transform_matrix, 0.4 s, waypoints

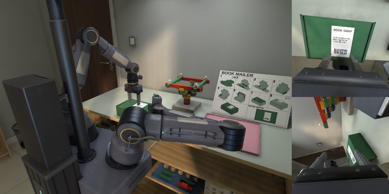R 436 -60 153, 78 60 -17, -20 -2 -98, 90. L 452 106 118, 0 0 -100, -2 -100 0, 59. Base. Camera -378 -575 579, 76 54 -37, 56 -82 -4
right matrix: 0.587 -0.204 0.783 0.436 -0.802 -0.018 0.597 -0.060 -0.107 -0.979 -0.174 0.153; gripper: 0.090
left matrix: 1.000 -0.021 -0.003 0.452 -0.021 -1.000 -0.002 0.106 -0.003 0.002 -1.000 0.118; gripper: 0.059
base: 0.000 0.000 0.000

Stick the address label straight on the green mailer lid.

right matrix: 0.587 -0.203 0.784 0.436 -0.803 -0.021 0.596 -0.060 -0.105 -0.979 -0.175 0.153
left matrix: 1.000 -0.022 -0.005 0.458 -0.022 -1.000 -0.001 0.154 -0.005 0.001 -1.000 0.175; gripper: 0.084
